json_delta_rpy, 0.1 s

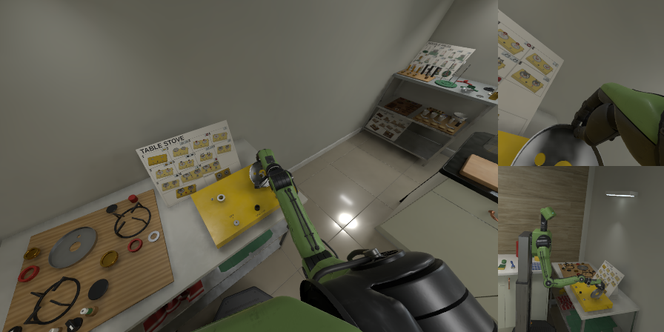R 630 -246 1011, 61 -5 -79, 78 -8 62, 0, tips 15 42 123, 25 53 125, 6 53 124, -10 38 58. Base. Head -18 48. Camera 124 -25 1581, 64 -21 -74, -31 -95 0

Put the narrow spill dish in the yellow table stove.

{"arm": {"position": {"x": 3.3, "y": -0.5, "z": -6.0}, "rotation": {"roll": 0.2, "pitch": 2.1, "yaw": -0.5}}}
